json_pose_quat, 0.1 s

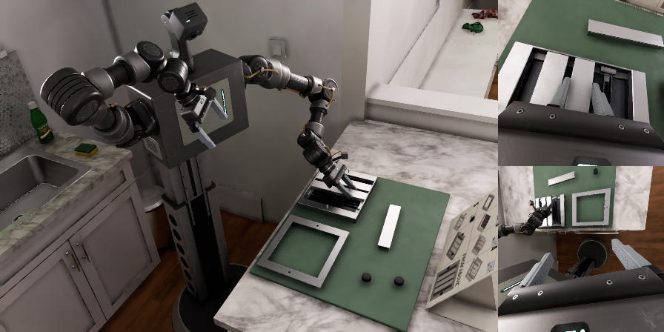R 313 -83 511, 22 38 -90, 53 -82 -22, 110. L 434 404 42, 67 24 -70, 34 -94 0, 39. Base. Camera 1255 -687 1184, -65 48 -59, 65 75 -10
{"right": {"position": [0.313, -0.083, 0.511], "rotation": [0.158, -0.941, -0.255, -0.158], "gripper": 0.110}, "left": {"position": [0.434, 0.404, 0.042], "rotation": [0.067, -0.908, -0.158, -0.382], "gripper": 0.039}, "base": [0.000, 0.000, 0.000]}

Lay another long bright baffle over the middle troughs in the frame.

{"right": {"position": [0.312, -0.084, 0.511]}, "left": {"position": [0.433, 0.404, 0.042], "rotation": [0.067, -0.907, -0.157, -0.385], "gripper": 0.000}}
